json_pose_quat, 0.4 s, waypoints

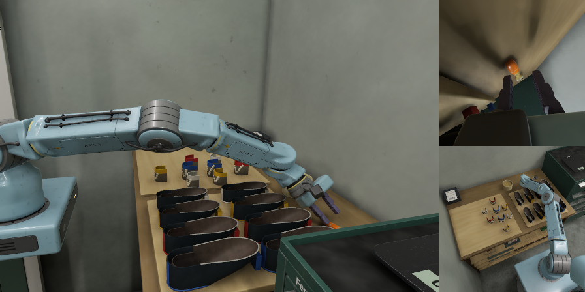R 837 -238 26, 51 -50 -70, 86 24 46, 32. Camera 357 -820 416, 29 92 -28, 96 -29 3
{"arm": {"position": [0.837, -0.238, 0.026], "rotation": [0.389, 0.616, 0.685, -0.015], "gripper": 0.032}}

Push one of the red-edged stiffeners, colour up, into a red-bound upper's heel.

{"arm": {"position": [0.831, -0.223, 0.075], "rotation": [0.379, 0.626, 0.681, -0.014], "gripper": 0.059}}
